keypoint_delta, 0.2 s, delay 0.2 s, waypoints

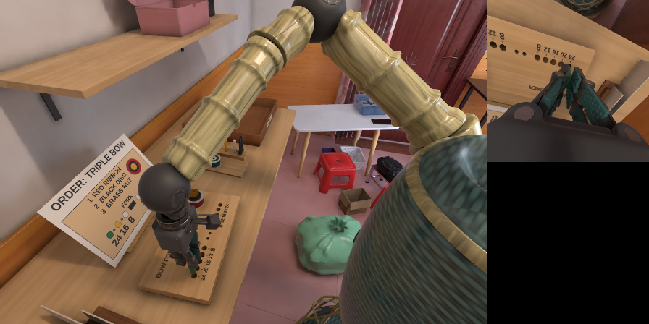R -137 526 298, 1 100 1, -21 1 -98, 8. Base. Camera 646, -1 63 78, 100 2 0

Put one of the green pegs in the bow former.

R500506498498500493501500508 B500500500
